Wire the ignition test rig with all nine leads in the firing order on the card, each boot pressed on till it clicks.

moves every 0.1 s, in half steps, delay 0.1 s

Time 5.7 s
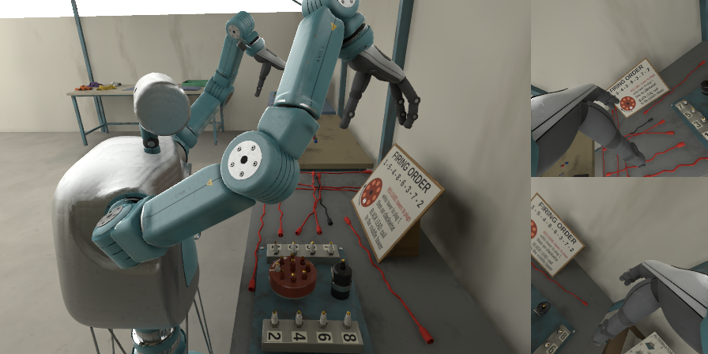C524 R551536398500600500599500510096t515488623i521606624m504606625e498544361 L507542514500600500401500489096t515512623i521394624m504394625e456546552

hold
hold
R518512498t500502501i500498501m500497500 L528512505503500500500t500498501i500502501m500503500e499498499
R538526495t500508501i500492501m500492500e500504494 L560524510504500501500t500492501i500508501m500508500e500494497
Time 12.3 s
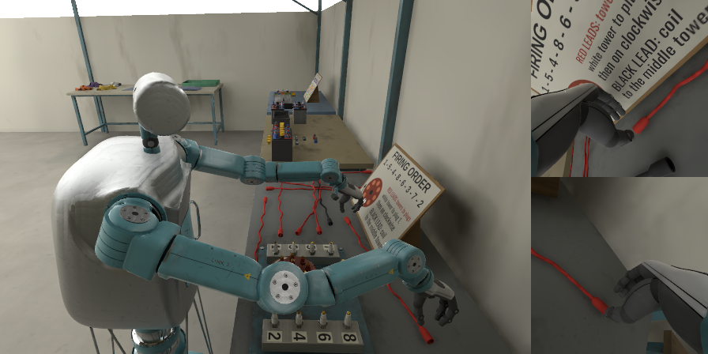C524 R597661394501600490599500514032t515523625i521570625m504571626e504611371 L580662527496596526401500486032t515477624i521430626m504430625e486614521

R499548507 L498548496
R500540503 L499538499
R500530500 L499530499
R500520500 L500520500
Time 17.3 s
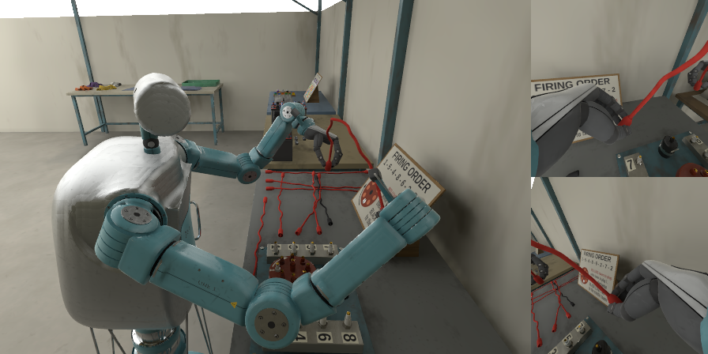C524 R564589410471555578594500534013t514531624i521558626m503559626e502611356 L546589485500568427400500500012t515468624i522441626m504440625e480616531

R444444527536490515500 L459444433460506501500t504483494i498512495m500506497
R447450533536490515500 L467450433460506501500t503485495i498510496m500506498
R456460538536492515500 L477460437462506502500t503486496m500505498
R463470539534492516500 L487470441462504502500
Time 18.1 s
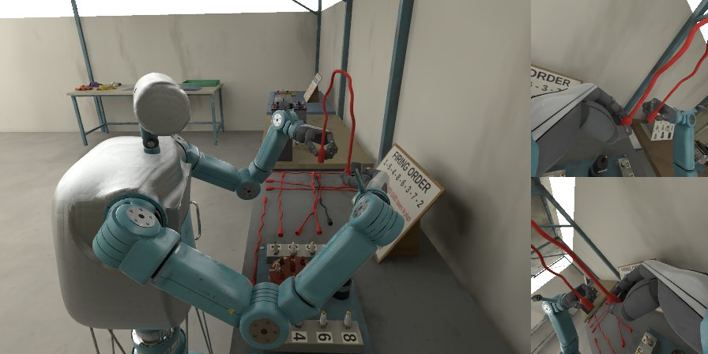C524 R548575424456511589590500544013t515531624i521559626m503559626e498624366 L538575461494527404400500506013t516468624i521440626m504441625e480626518

hold
L500500500
hold
hold
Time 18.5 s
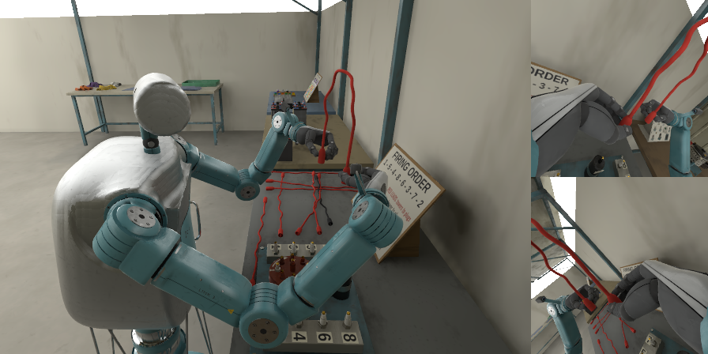C524 R548575424456511589590500544013t515531624i521559626m503559626e498624366 L538575461494526404400500506012t516468624i521440626m504441625e480626518

hold
B498499497
B491494486
B480487469
B472482456
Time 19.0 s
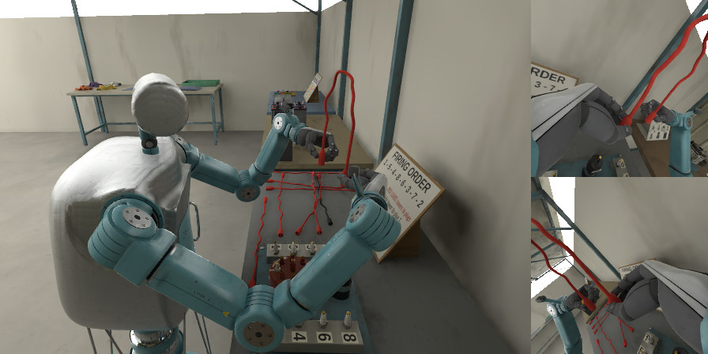C524 R544575416460511591592500540013t515531624i521559626m503559626e491623360 L536575453489526404401499511012t516468624i521440626m504441625e480626512

R496498493 B470481454
B477485464
B489493483
hold
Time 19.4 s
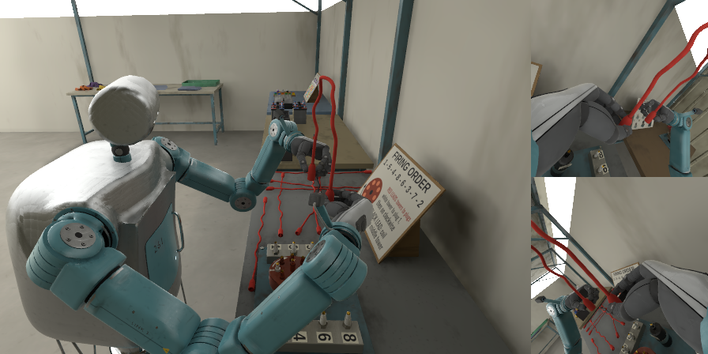C524 R531574393470511595595499530013t515531624i521559626m503559626e473624344 L527574431480526406402500521012t516468624i521440626m504441625e478626497

hold
Lt501485495
hold
hold
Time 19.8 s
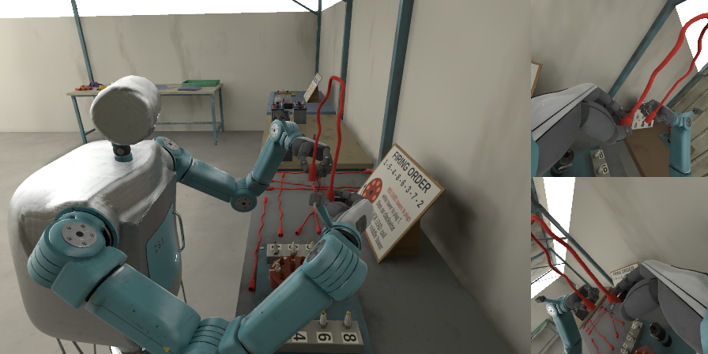C524 R532575395470511595595500531013t515531624i521559626m503559626e474623345 L528575432480526406402500521012t516468624i521440626m504441625e479626498

hold
hold
hold
R501518499500500497500 L500508500506500497500
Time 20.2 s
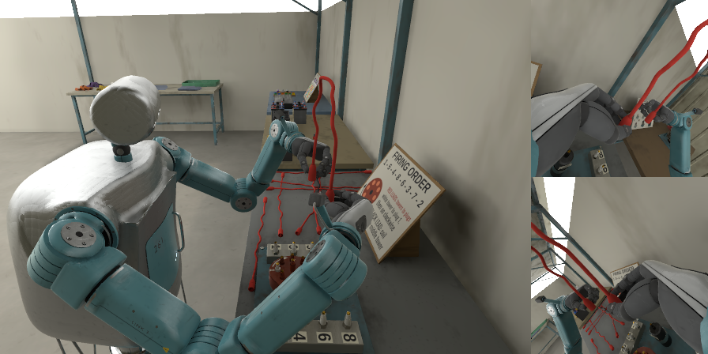C524 R532575395470511595595500531013t515531624i521559626m503559626e474623345 L528575432480526406402500521012t516468624i521440626m504441625e479626498

R503542497498500496500 L500522500511500494500
R507572496497500494500 L500544497515500490500
R507592496498500493500t502522492 L500564497515500490500
R504606496e459548497 L500584500511500494500
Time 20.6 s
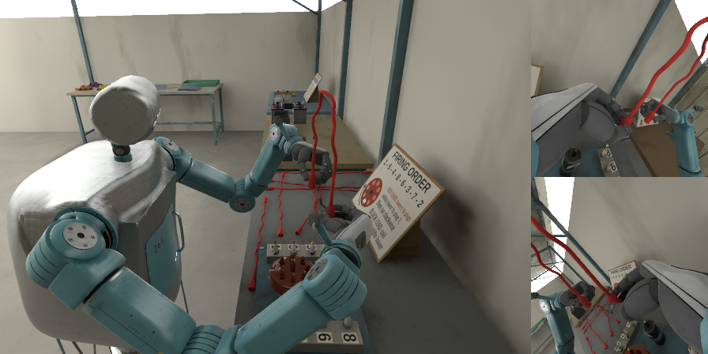C524 R534588394470513594595496531013t515531624i521559626m503559626e469630345 L528584432482536408402504521012t516468624i521440626m504441625e476629500

R501610499500500497500e456544488 L500600500506500497500
R501614499e457538493 L500606500
R501612499e463536504 L500608500t501483495i499512496
R500612500 L500608500t502481494i499513495m500505498
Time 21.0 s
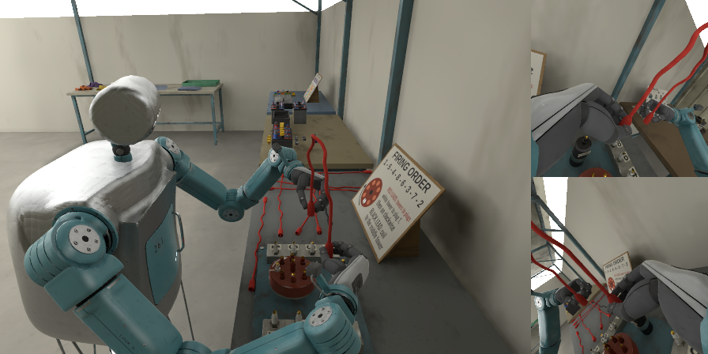C524 R534612393470514595595495531013t515531624i521559626m503559626e460639344 L528605432482538409402505521012t516468624i521440626m504441625e464640501

R500610500 L500606500t502479492i499514494m500506497
R499600501 L500596500
R499584501e483508495 L500582500i500514495
R501558501e490502488 L500556500t502480493
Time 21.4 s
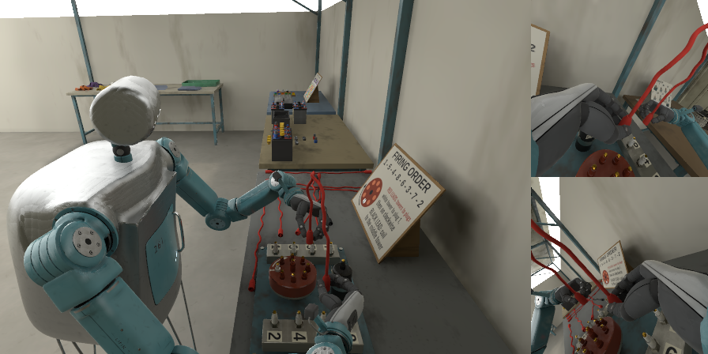C524 R534633394470513595595495531013t515531624i521559626m503559626e455643346 L528626432482538409402505521012t515467624i521440625m504441625e454647501

R501536499 L499532499
R500516500 L500514500t502483494i499513495m501505498
R500504500 L500504500t501486496i499510497m501504499
hold
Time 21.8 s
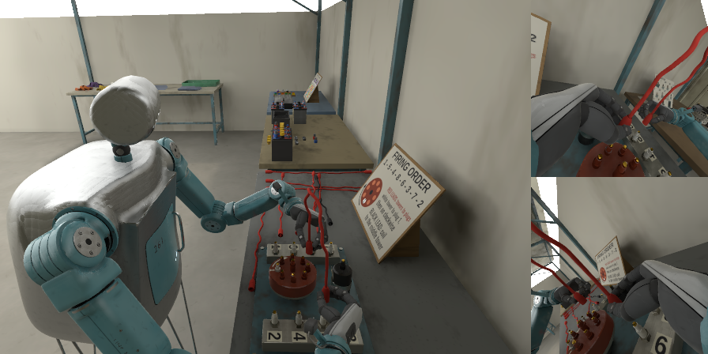C524 R534638394470514595595495531013t515531624i521559626m503559626e455644345 L528630432482538409402505521012t515468624i521440626m504441625e452649500

hold
Lt502486495m500505498
hold
hold
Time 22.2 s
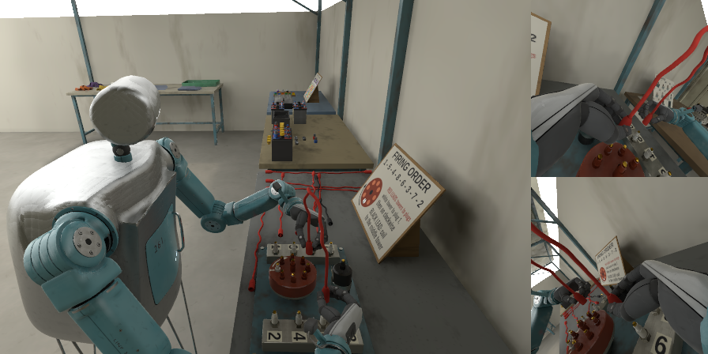C524 R534638394470514594595495531013t515531624i521559626m503559626e455644345 L528630432482538409402505521012t515468624i521440626m504440626e452649500

R500502500 L500502500
R500512500499500501500 L501512501501500501500
R499524499 L501524501503500506500
R497536500497500500500 L501536501502500507500
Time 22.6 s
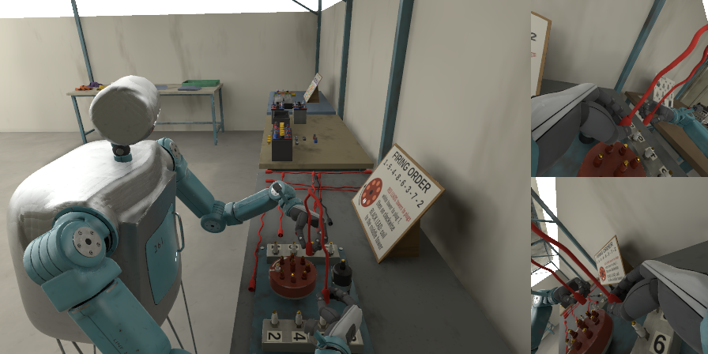C524 R534640393470514594595496531013t515531624i521559626m503559626e454644345 L528632432482539410402503521012t515468624i521440626m504440626e451649500

R497540500497500500500 L500542500500500506500
R500536500 L500536500
R500528500 L500528500
R500518500 L500518500
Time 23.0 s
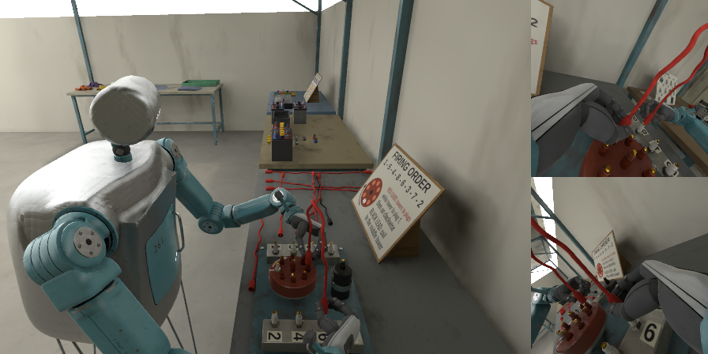C524 R534647393470515594595496531013t515531624i521559626m503559626e454644346 L528640432481538410402500521012t515468624i521440626m504440626e449650500

R500512500499502499500 L500512500
R500508500 L500506500
R500504500500500500500 L500504500501500499500t502485495i499511496
Lt502486496
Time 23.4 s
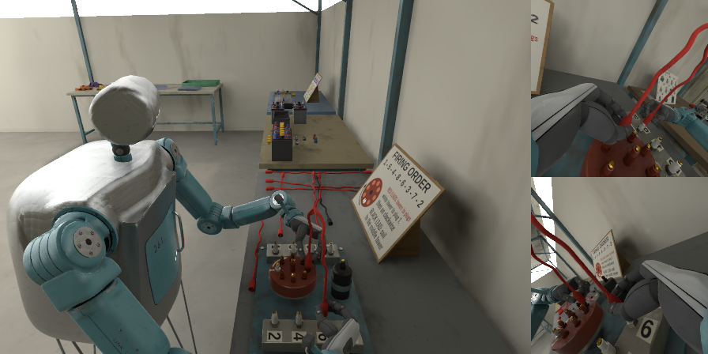C524 R534649393471515594595496530013t515531624i521559626m503559626e454645346 L528641432481539410402501521012t516468624i521440626m504441625e449650500

R500502500
Rt502523492i499484494m501491496 Lt502482494i499513495m500505497
R500506500500500497500t502526490i499483492m501490495 L500506500499500499500t503476491i499516493m500507496
R500514500 L500514500498500496500t503475490i499517493
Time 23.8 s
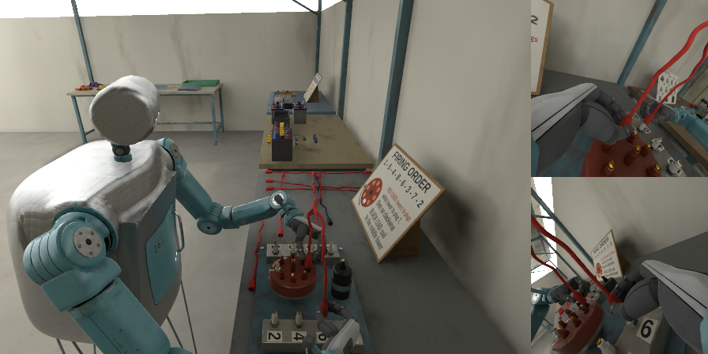C524 R534649393471515594595495530012t515531624i521558626m504559626e454645346 L528641432481539410402502521012t516468624i521440625m504442625e448650500

R500522500501500496500t502527490 L499522499500500494500m500507497
R500528500501500493500i498483493 L499528499500500494500
R500530500501500493500m501491496 L500530500500500494500
R500532500498500496500 L500532500501502496500
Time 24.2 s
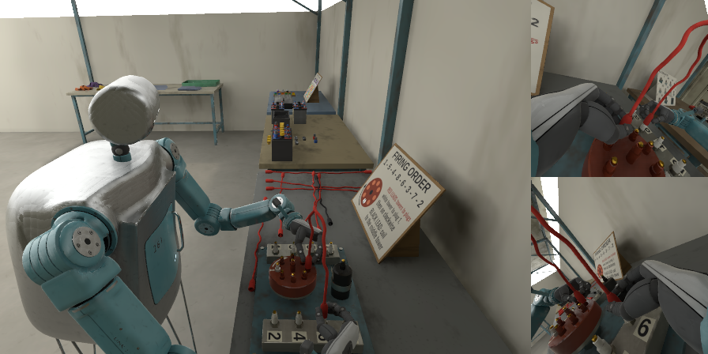C524 R534652393472515595595489530012t518532624i520560626m504559625e455644348 L528644433483538409402507521011t519467624i521439626m504442624e446651499

R500526500499500499500 L500526497t499477491i499519493
L500524497
L500522497503500503500
hold
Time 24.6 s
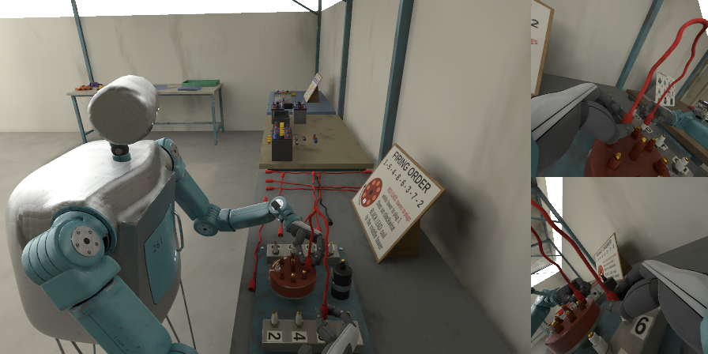C524 R534653393472514595595487530012t520533624i520560626m505559625e455644348 L528645433484538409403509521011t521466623i521439626m504442624e446652499

hold
R500510500 L500510497
R500500500 L500500497
R500496500 L500496497
